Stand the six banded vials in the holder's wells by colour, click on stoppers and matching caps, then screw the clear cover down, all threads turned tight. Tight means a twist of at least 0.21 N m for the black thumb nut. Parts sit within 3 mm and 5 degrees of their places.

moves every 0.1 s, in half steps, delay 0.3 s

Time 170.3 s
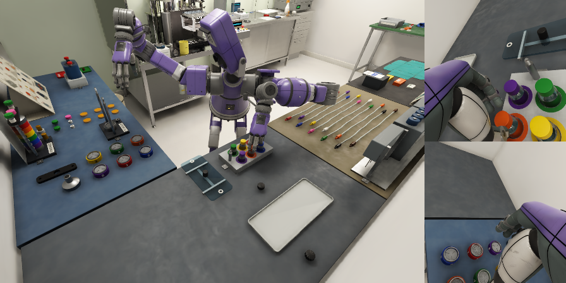C540 R419591452500600500494500400096t515488623i521606624m504606625r487607622e413589533 L544646418500600501526499597028t515474624i524431625m506431625r489457557e624608460

L497512484r500501503
L498516493r500501502
L501518498
L500522500
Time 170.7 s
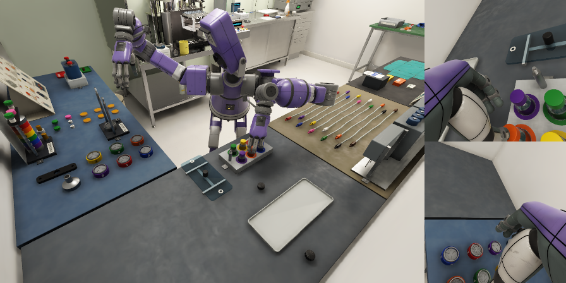C540 R419591451500600500494500400096t515488623i521606624m504606625r487607622e413589533 L543646413500600501526499597029t515475624i524431625m506431625r490459564e622609458

L501528498500500500500
hold
L503526499
hold
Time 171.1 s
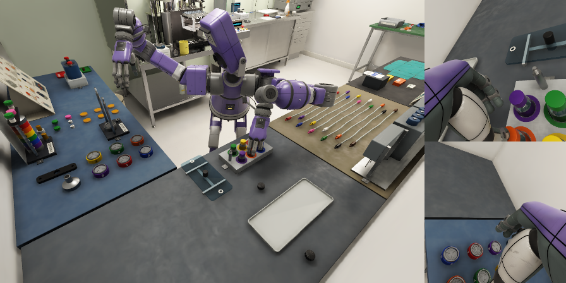C540 R419591452500600500494500400096t515488623i521606624m504606625r487607622e413589533 L543647412500600500526500597029t515475624i524431625m506431625r490460566e621610457

Lt501499501
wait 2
L492496493498502499500t501507501i500493500m500493500e496492499
L477470486500508500500t501509501e481476494
L446464471497526501500m500494500
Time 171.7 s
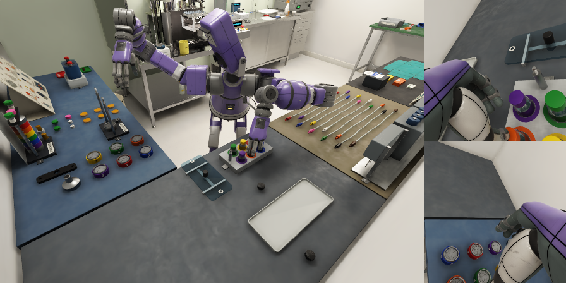C540 R419591452500600500494500400096t515488623i521606624m504606625r487607622e413589533 L543647412499600501526499597030t515476624i524431625m506431625r490460566e621610457

L420478460497544501500t500502500
L404494451497554501500
L398502445497558501500
L396504444497558501500
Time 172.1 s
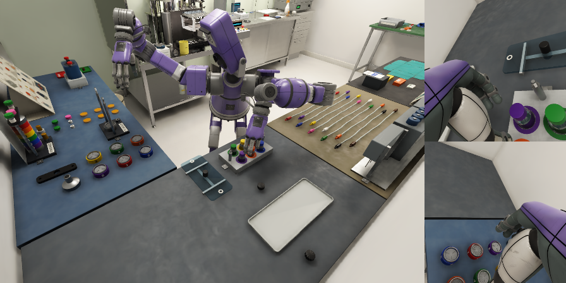C540 R419591451500600500494500400096t515488623i521606624m504606625r487607622e413589533 L537643409500600502534499594044t515484625i524424625m506424625r490460566e617607455

L398504445497558501500e398518466
L405506449497554501500
L416510455497548501500
L437518468497534501500
